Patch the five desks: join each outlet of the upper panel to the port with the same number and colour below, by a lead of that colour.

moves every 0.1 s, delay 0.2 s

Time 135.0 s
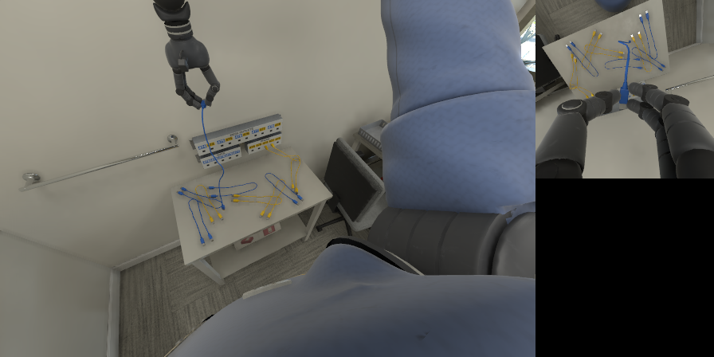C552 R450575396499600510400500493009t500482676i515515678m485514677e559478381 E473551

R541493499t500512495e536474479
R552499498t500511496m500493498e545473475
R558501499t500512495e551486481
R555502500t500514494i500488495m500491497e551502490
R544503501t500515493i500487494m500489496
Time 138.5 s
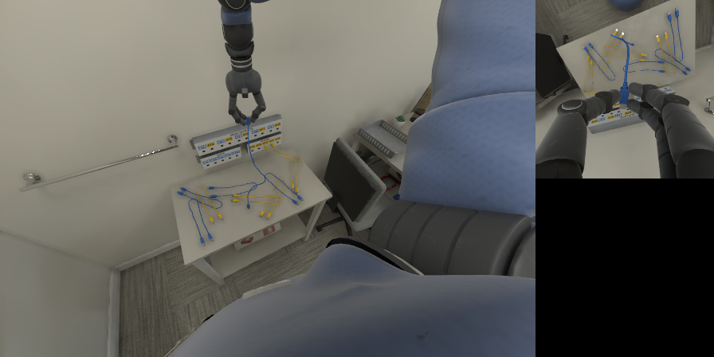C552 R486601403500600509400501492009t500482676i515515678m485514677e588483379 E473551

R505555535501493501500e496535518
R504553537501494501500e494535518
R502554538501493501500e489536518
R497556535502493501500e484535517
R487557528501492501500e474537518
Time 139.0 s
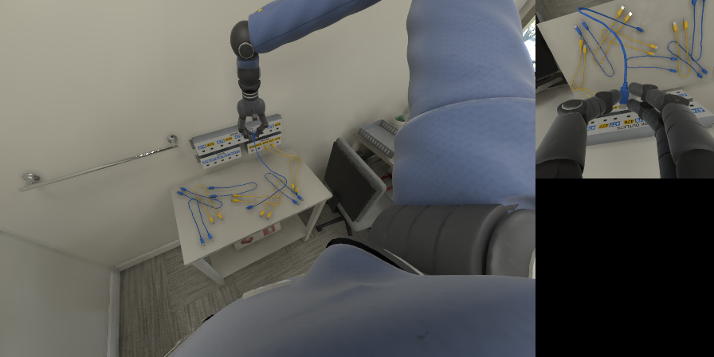C552 R488631422499600508402500481009t500483676i515515677m485514678e583500388 E473551

R476556520500492500500e465537518
R463552510500492500500e455536517
R454548500499491500500e449535514
R447542492498491501500e445534511
R444537487498492501500e445535508
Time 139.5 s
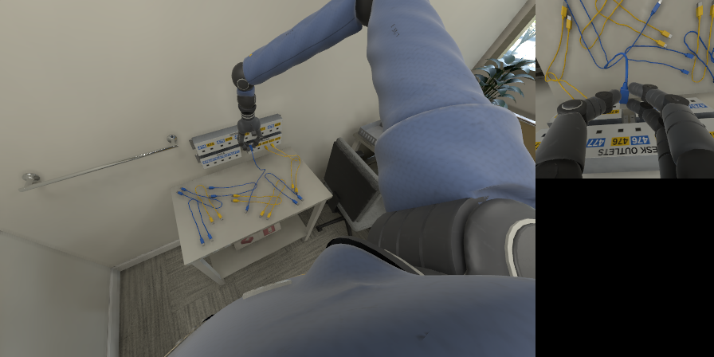C552 R477662433498600506406500467009t500483676i515515677m485514678e562518397 E473551

R445532485498492500500e452541506
R450531487499493500500e461550505
R460527492499495500500e470548503
R469523498499497501500e472535500
R477520507500498501500t500513494i500488495m500490496
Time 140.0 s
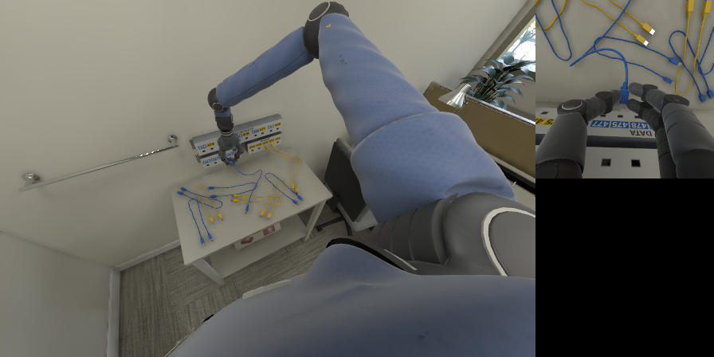C552 R451681428499600501411499454009t500483676i515515677m485514678e539538400 E473551

R483518513t500511496i500489496m500492497
R488513515t500513495i500488495m500491496
R492509514t500515494i500487495m500489496
R495503508t500511496i500490496m500493497
hold
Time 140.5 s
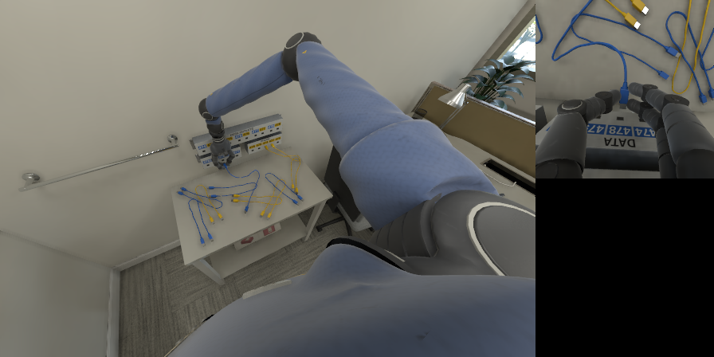C552 R441691433498600500413498452009t500482676i515515678m485514677e529547398 E473551

R500498499
hold
hold
hold
hold
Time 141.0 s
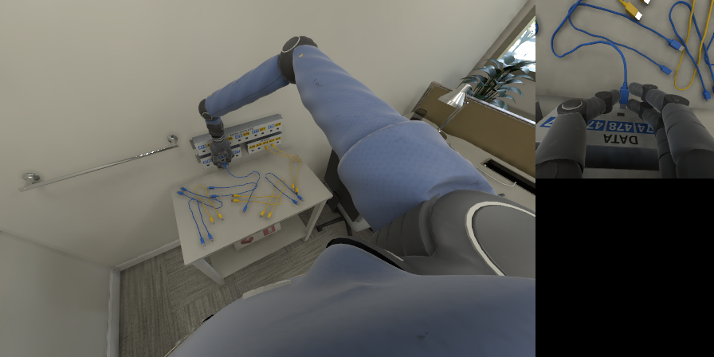C552 R440692435498600500413498452009t500482676i515515678m485514677e528548398 E473551

R500498500
hold
hold
R500499498
hold
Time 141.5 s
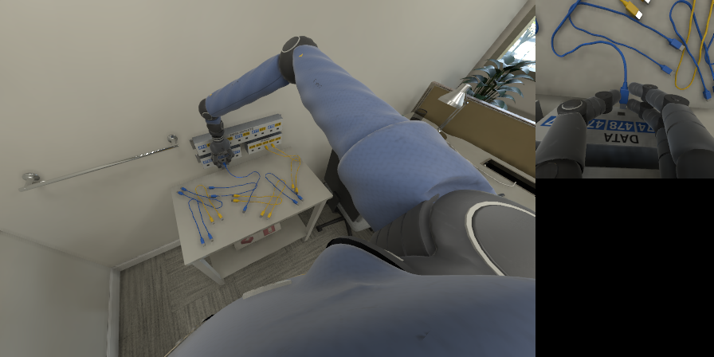C552 R440692435498600500413498452009t500482676i515515678m485514677e528548398 E473551

R499499500
R499498503501501500500
R498498504
R498498503e500515501
Re501515501
hold
R499498499
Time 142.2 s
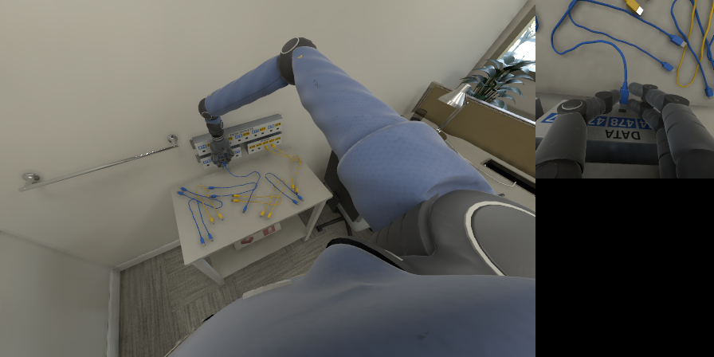C552 R440692437498600501412498452009t500482676i515515678m485514677e529551399 E473551

hold
hold
R498498498500500499500
R498497499
R497497500
R498498503
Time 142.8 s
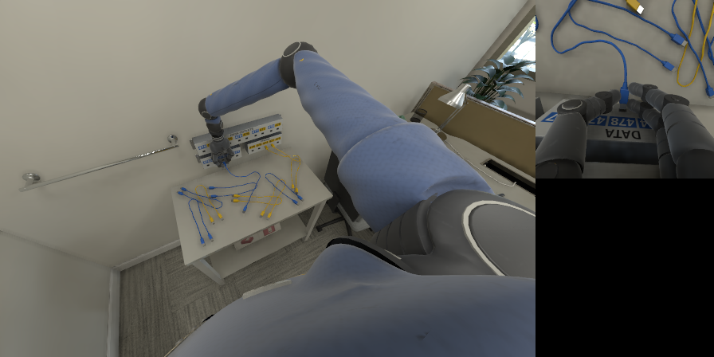C552 R439692437498600501412499452009t500482676i515515678m485514677e528551398 E473551

R498498504500498499500t500513495i500489496m500491497
R498498505500497499500t500514494i500488495m500490496
R497498506498495499500t500516493i500486494m500488496
R498498507498495498500m500489496
Ri500487495m500488495
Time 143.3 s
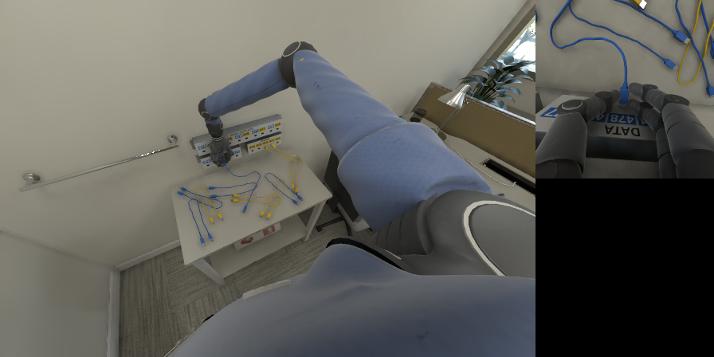C552 R438692439497600504414500449009t500483676i515515678m485514677e528551399 E473551

hold
hold
R498496506493497497500t500517493m500487495
R498496507491496497500t500518492i500486494
R498497508492496497500
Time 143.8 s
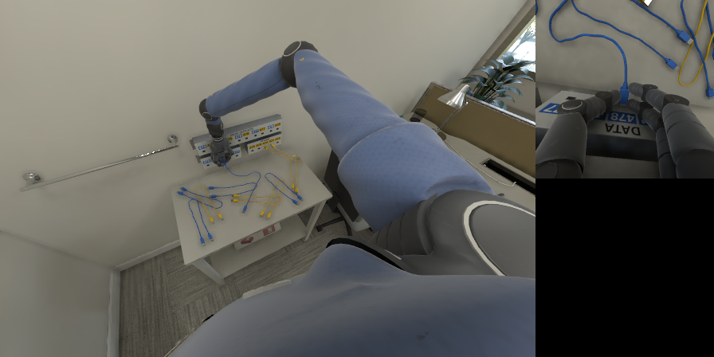C551 R438692440496600505416499445009t500483676i515515678m485514677e529551399 E473551

R498497509492496496500
R498497510
R497497510491498496500
hold
hold
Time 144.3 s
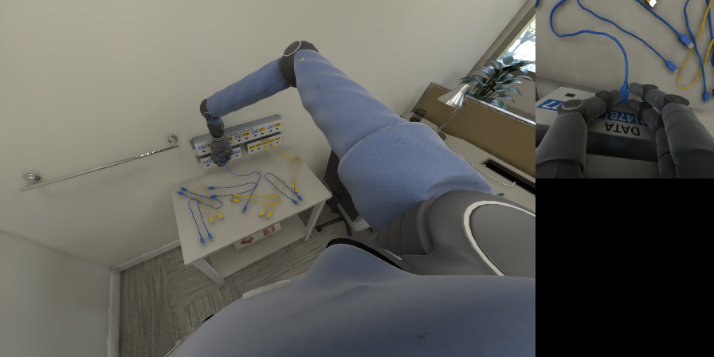C551 R438692441495600505419499441009t500483676i515515678m485513677e529551400 E473551

Rt500514494i500489496m500490496
Rt500505498i500496499m500497499
Rt500499500i500501500m500501500
Rt500498500i500502500m500502500
Rt500498500i500503500m500503500
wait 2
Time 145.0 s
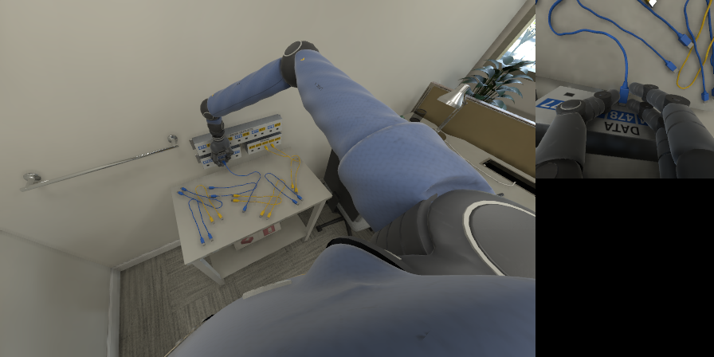C551 R438692441494600505419498441013t500480676i515517678m485514677e529551400 E473551

Rm500503501
Rm500504501
R500498506
R501498501492498494500t500501499m500504501
R503500498494495494500
R504501495497491495500
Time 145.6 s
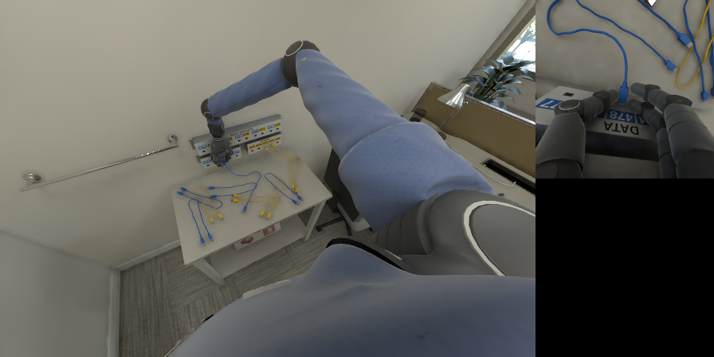C552 R438692440494600505420498440016t500479676i515518678m485517678e530550399 E473551

R505501492501487495500m500500499
R506501490504486497500t500500501i500501500m500501500
R506501489506486500500e510499502
R508502489507487501500e520508504
R507501491507488502500m500501500e524514504
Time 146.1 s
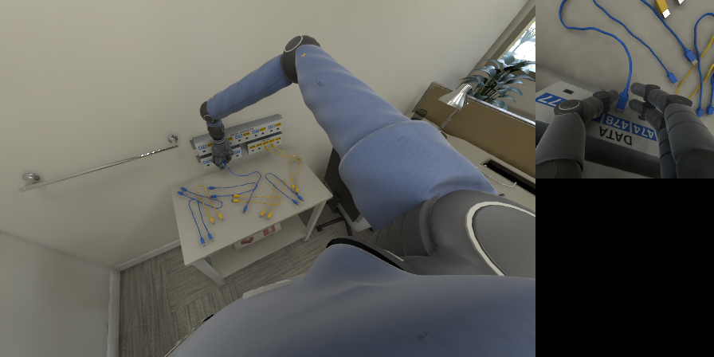C552 R441694436496599511434505425017t500479676i515519678m485519678e532547399 E473551

R506501492506489502500
R503500495504493502500t500499500i500501500m500501500e516513502
hold
R499499498500500500500
hold
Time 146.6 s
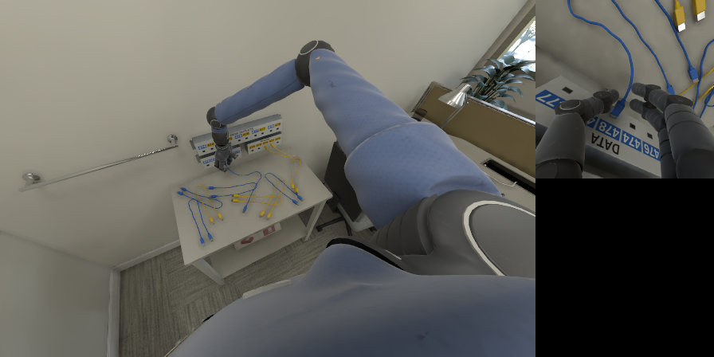C552 R443694434490598519446511416018t500479677i515520678m485520678e542551400 E473551

hold
R501498499500501500500t500504500i500496500m500496500
Rt500505500i500495500
Rt500505500i500495500m500495500
Rt500505500i500495500m500495500
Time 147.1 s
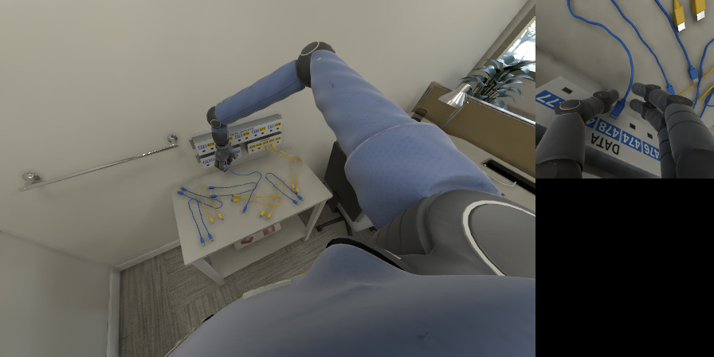C552 R443694434491598518445511417014t500481677i515518678m485517678e542551400 E473551

Rt500505500i500494500m500495500
Rt500505500i500494500m500495500
R497497499t500502500i500494499m500495500
R494495500t500499500i500493499m500495500
R493495503i500493499m500500499
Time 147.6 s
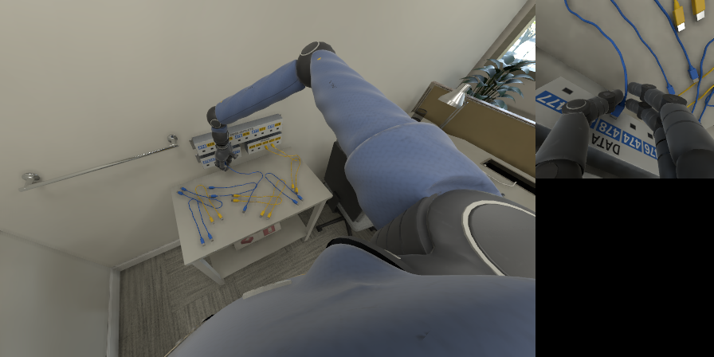C552 R443694434491598518445510417002t500487677i515512679m485511678e541551400 E473551

R494497507m500501499
R494498509i500493499
R494498511t500506498i500493497m500494498
R494498510t500522490i500483492m500481493
R494497510t500534481i500474485m500471486
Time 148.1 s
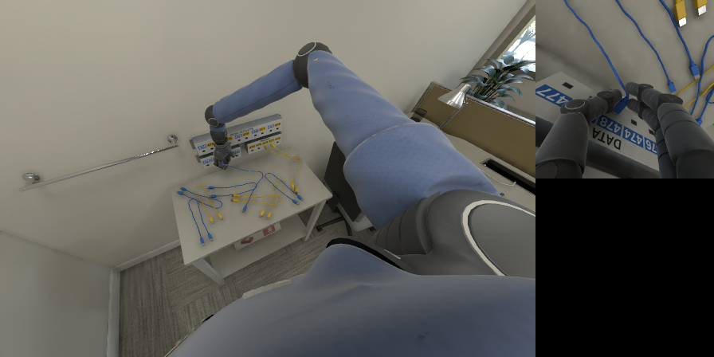C552 R441694437491598518445510417004t500485677i515509679m485515679e539552400 E473551

R494497507t500536477i500472483m500467483
R494498504t500534478i500474485
hold
R493499503t500533479
hold
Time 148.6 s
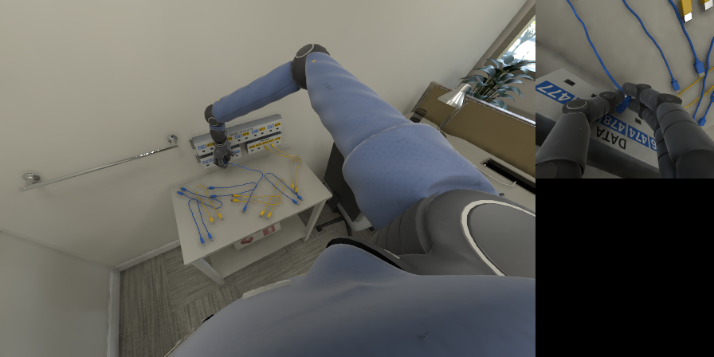C551 R440694439491598518445510417000t500489675i515504676m485515679e537553401 E473551

hold
R497498500t500530482i500479489m500471486
R500496498t500514492i500494496m500485493
R501489496t500495499i500512501m500502498
R502480493t500488501i500517502m500508499
R505471488t500488501i500518502m500509500
R509469482t500490501i500513500e513481501
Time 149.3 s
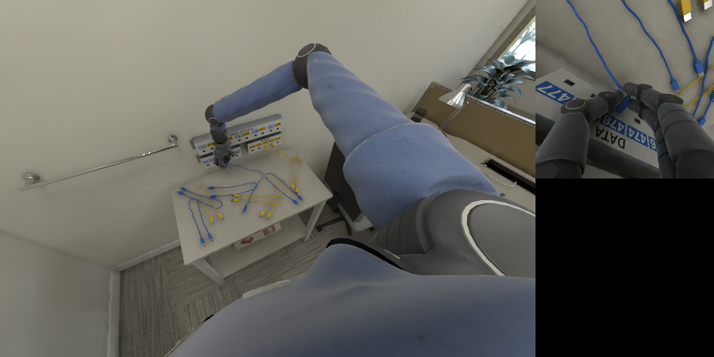C552 R441693437491598518445510417006t500485675i515511677m485516678e541550400 E473551

R519478478500499500500t500497500i500504500m500503500e518484501
R526487478499495499500i500499500
R529496483498484499500t500502500m500499500
R528499489498472499500
R535505488498465498500e533493499
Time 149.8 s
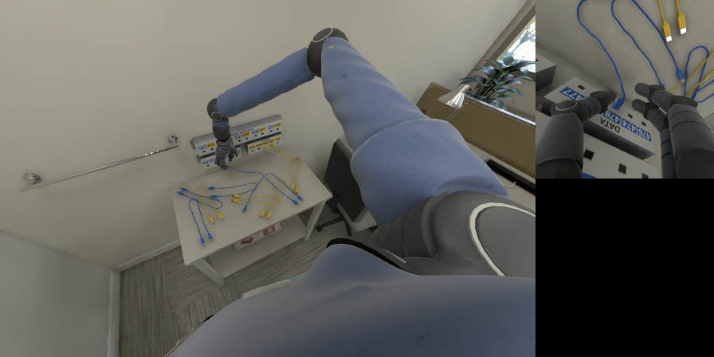C552 R450682428490598518450511414026t500475676i515524678m485523678e554542401 E473551

R543507486498462498500e540493497
R547508484498462498500e552511496
R548508484498462498500e554523495
R548507486499462498500e549518493
R547509485500462497500e541515493
